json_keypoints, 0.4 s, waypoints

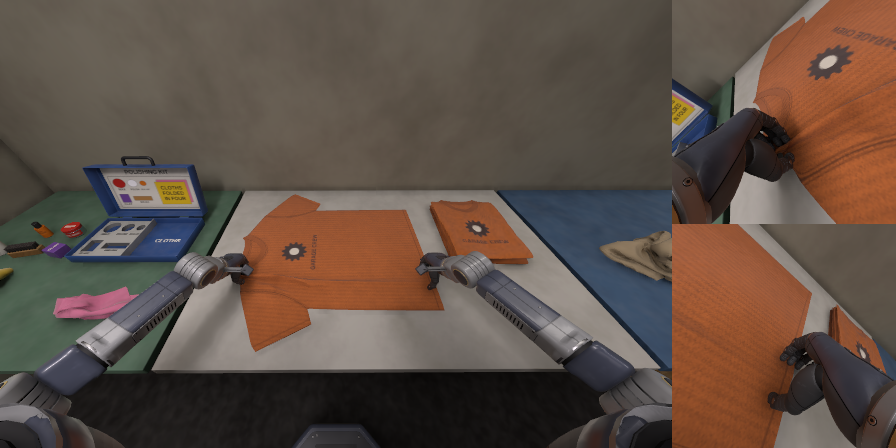R 551 -304 816, 3 0 -100, 100 0 3, 53, tips 15 12 124, 21 79 125, 4 80 125, -12 80 122, -28 81 110. L 550 311 814, 3 0 -100, -100 0 -3, 17, tips 16 -35 122, 21 -65 124, 4 -68 124, -12 -66 122, -28 -67 110. Base. Head 0 42. Camera 115 0 1450, 74 0 -67, 0 -100 0
{"right": {"points": [548.3, -303.4, 936.0, 514.9, -303.6, 815.0, 588.0, -303.4, 817.0], "thumb": [14.8, 11.5, 123.8], "index": [21.0, 79.3, 125.2], "middle": [4.3, 80.0, 125.1], "ring": [-12.2, 79.6, 121.6], "little": [-27.7, 81.3, 109.6]}, "left": {"points": [547.2, 310.8, 934.2, 532.0, 310.6, 813.7, 568.9, 310.7, 814.7], "thumb": [16.0, -35.1, 122.1], "index": [20.8, -65.4, 124.0], "middle": [4.2, -68.5, 124.2], "ring": [-12.2, -65.7, 121.7], "little": [-28.0, -67.5, 109.6]}, "base": [0.0, 0.0, 0.000], "head": [-0.001, 0.734]}

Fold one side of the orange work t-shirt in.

{"right": {"points": [547.7, -303.2, 931.5, 534.5, -303.5, 811.2, 567.2, -303.4, 812.0], "thumb": [17.7, 46.2, 116.2], "index": [20.5, 62.1, 122.2], "middle": [4.3, 71.1, 123.6], "ring": [-12.2, 74.6, 121.6], "little": [-27.7, 76.3, 109.6]}, "left": {"points": [547.0, 310.8, 930.0, 519.8, 310.6, 809.5, 578.5, 310.8, 810.5], "thumb": [14.8, -19.0, 124.5], "index": [20.8, -75.7, 125.3], "middle": [4.2, -75.9, 125.5], "ring": [-12.2, -74.4, 121.7], "little": [-28.0, -76.6, 109.6]}, "base": [-0.1, -0.1, 0.000]}
